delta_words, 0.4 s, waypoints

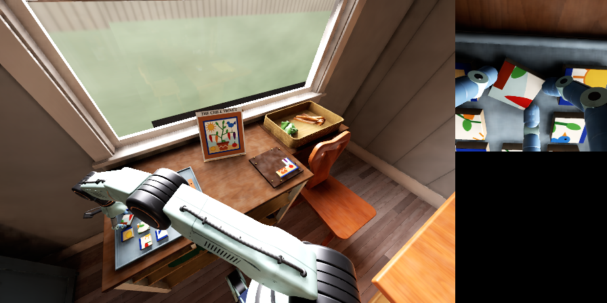R -450 695 269, 0 100 0, -2 0 100, 43, tips 0 -47 146, 18 11 147, -19 11 147. Base. Camera 717, 0 72 69, 100 0 0

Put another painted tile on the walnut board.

R up 2 tipaway 0 close 15t500504499i500496500m501498500 B500500500
